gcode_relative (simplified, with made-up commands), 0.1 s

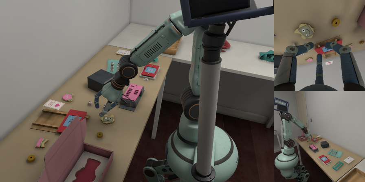R 350 98 940, 40 11 -91, 59 73 35, 36, tips 0 -26 147, 22 13 147, -22 13 147. Base. Camera 16 793 1595, 21 -79 -58, -95 -30 7

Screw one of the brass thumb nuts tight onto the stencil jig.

G91 G1 X-4.8 Y17.9 Z-11.7 A-2.3 B6.4 C1.9 S37.8
